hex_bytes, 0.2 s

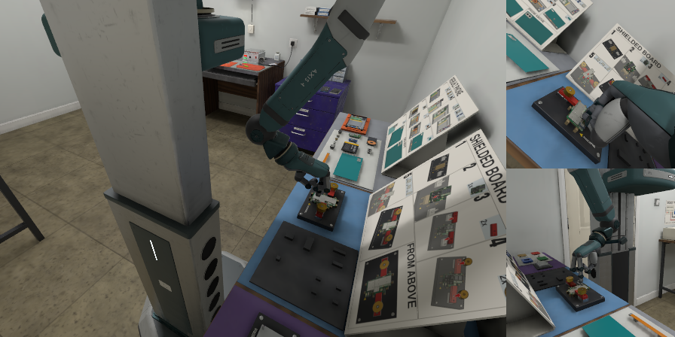R 191 434 501, 26 97 -2, 90 -25 -36, 0, tips 21 44 80, 18 51 126, 6 43 75. Base. Camera 483, 2 58 81, 100 -4 0

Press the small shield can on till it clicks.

8057457DC88580181AFFF800800800800800800800800800800800800
